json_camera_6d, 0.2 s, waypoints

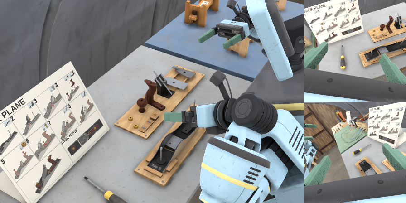R 212 -204 1328, -76 51 -40, -59 -27 76, 110. L 87 31 957, -59 3 81, 80 -9 59, 110. Base. Camera 1025, 0 -78 -63
{"right": {"position": [0.212, -0.204, 1.328], "rotation": [-0.283, -0.813, -0.508, -0.585, -0.273, 0.763], "gripper": 0.110}, "left": {"position": [0.087, 0.031, 0.957], "rotation": [-0.086, -0.996, -0.031, 0.804, -0.088, 0.588], "gripper": 0.110}, "base": [0.000, 0.000, 0.000]}

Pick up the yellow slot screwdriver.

{"right": {"position": [0.213, -0.205, 1.329], "rotation": [-0.283, -0.813, -0.508, -0.586, -0.273, 0.763], "gripper": 0.110}, "left": {"position": [0.087, 0.031, 0.957], "rotation": [-0.086, -0.996, -0.031, 0.804, -0.087, 0.588], "gripper": 0.110}, "base": [0.003, 0.009, -0.005]}
